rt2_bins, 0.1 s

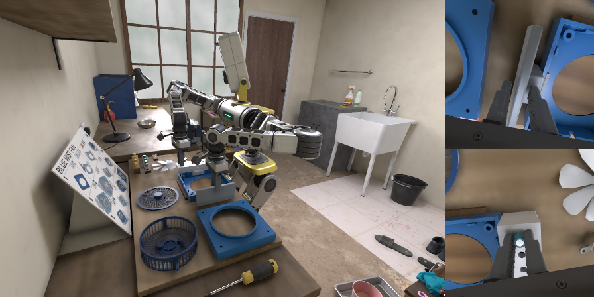R 381 64 89, 0 0 -100, 12 -99 0, 14. L 312 320 87, -1 0 -100, -2 -100 0, 24. Base. Camera 590 959 514, -40 -84 -36, -91 42 3

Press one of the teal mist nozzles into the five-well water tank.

0 128 128 128 128 128 128 255 128 128 128 128 128 128 199 128 128 128
